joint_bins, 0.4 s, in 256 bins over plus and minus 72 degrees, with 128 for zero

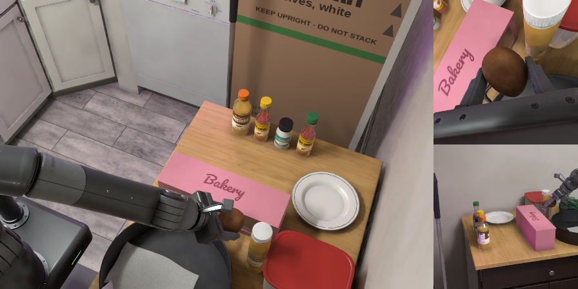R joints 5 7 32 121 37 16 -47, 540 286 154, 46 48 -75, 66 -74 -7, 63. Camera 696 -188 1133, -23 55 -80, 92 40 2

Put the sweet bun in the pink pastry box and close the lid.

129 128 128 128 129 128 126 141
